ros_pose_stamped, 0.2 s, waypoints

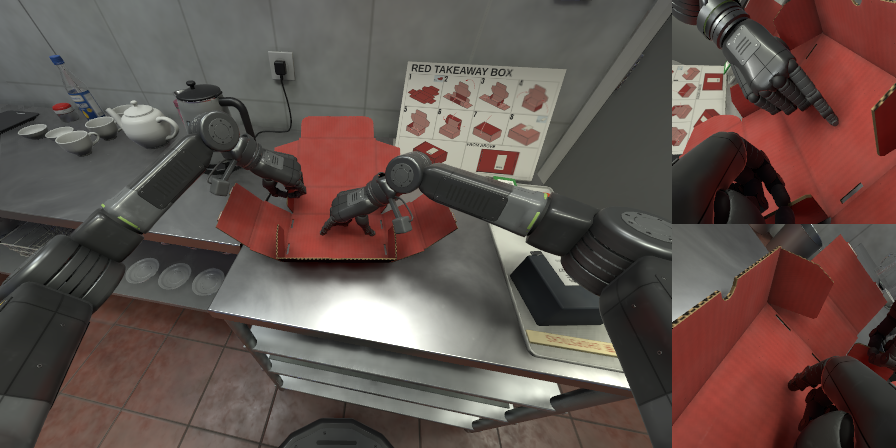R 562 -21 812, 18 3 -98, 0 100 3, 75, tips 15 -16 120, 16 105 124, 6 44 74, -10 40 66, -21 39 60. L 629 118 868, 31 -1 -95, 0 100 -1, 0, tips 17 -37 106, 19 -51 108, 6 -43 70, -10 -40 63, -21 -39 56. Base. Head 0 38. Camera 151 1 1276, 69 0 -73, 1 -100 0
right_pose: {position: {x: 0.5620, y: -0.0212, z: 0.8116}, orientation: {x: 0.004, y: 0.996, z: 0.014, w: 0.090}}
right_gripper: {position: 0.0751}
right_thumb: {thumb_x: 0.0149, thumb_y: -0.0160, thumb_z: 0.1204}
right_index: {index_x: 0.0155, index_y: 0.1046, index_z: 0.1240}
right_middle: {middle_x: 0.0062, middle_y: 0.0436, middle_z: 0.0743}
right_ring: {ring_x: -0.0097, ring_y: 0.0402, ring_z: 0.0662}
right_little: {little_x: -0.0212, little_y: 0.0393, little_z: 0.0599}
left_pose: {position: {x: 0.6290, y: 0.1179, z: 0.8682}, orientation: {x: 0.000, y: 0.988, z: -0.003, w: 0.157}}
left_gripper: {position: 0.0000}
left_thumb: {thumb_x: 0.0173, thumb_y: -0.0370, thumb_z: 0.1063}
left_index: {index_x: 0.0193, index_y: -0.0508, index_z: 0.1078}
left_middle: {middle_x: 0.0063, middle_y: -0.0434, middle_z: 0.0703}
left_ring: {ring_x: -0.0097, ring_y: -0.0401, ring_z: 0.0625}
left_little: {little_x: -0.0210, little_y: -0.0390, little_z: 0.0565}
base: {forward: 0.0000, left: 0.0000, turn_left: 0.000}
head: {pan: 0.006, tilt: 0.665}

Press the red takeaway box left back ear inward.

right_pose: {position: {x: 0.5615, y: -0.0248, z: 0.7944}, orientation: {x: 0.002, y: 0.996, z: 0.001, w: 0.085}}
right_gripper: {position: 0.0727}
right_thumb: {thumb_x: 0.0163, thumb_y: -0.0175, thumb_z: 0.1199}
right_index: {index_x: 0.0175, index_y: 0.0976, index_z: 0.1260}
right_middle: {middle_x: 0.0062, middle_y: 0.0436, middle_z: 0.0744}
right_ring: {ring_x: -0.0097, ring_y: 0.0402, ring_z: 0.0655}
right_little: {little_x: -0.0209, little_y: 0.0393, little_z: 0.0591}
left_pose: {position: {x: 0.6027, y: 0.1169, z: 0.8567}, orientation: {x: 0.004, y: 0.995, z: -0.004, w: 0.096}}
left_thumb: {thumb_x: 0.0204, thumb_y: -0.0560, thumb_z: 0.0941}
left_index: {index_x: 0.0236, index_y: -0.0331, index_z: 0.0936}
left_middle: {middle_x: 0.0063, middle_y: -0.0433, middle_z: 0.0673}
left_ring: {ring_x: -0.0097, ring_y: -0.0401, ring_z: 0.0595}
left_little: {little_x: -0.0200, little_y: -0.0400, little_z: 0.0545}
base: {forward: -0.0001, left: 0.0000, turn_left: 0.000}
